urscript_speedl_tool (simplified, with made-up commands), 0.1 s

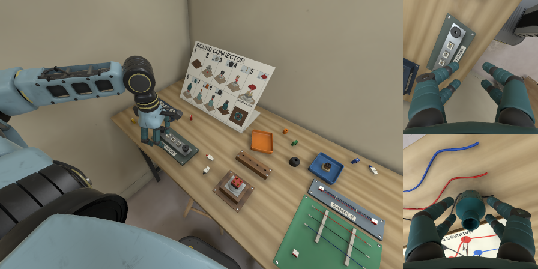R 548 506 -163, 0 100 0, -43 0 90, 56, tips 19 -37 131, 19 36 131, -19 36 131, -19 -36 131. L -144 403 328, 0 100 0, -17 0 -98, 40, tips 18 28 131, 19 -28 131, -19 -28 131, -19 28 131. Base. Camera 1354, 0 77 64, 100 0 0

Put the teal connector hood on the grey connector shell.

right: speedl(in_tool([0.000, 0.000, 0.000, 0.00, 0.00, 0.00]), a=5)
right: rq_move(125)
right: set_thumb([0.000, 0.000, 0.000])
right: set_index([0.000, 0.000, 0.000])
right: set_middle([0.000, 0.000, 0.000])
right: set_ring([0.000, 0.000, 0.000])
left: speedl(in_tool([0.000, 0.000, 0.000, 0.00, 0.00, 0.00]), a=5)
left: rq_move(166)
left: set_thumb([0.000, 0.000, 0.000])
left: set_index([0.000, 0.000, 0.000])
left: set_middle([0.000, 0.000, 0.000])
left: set_ring([0.000, 0.000, 0.000])
set_base([0.000, 0.000, 0.00])
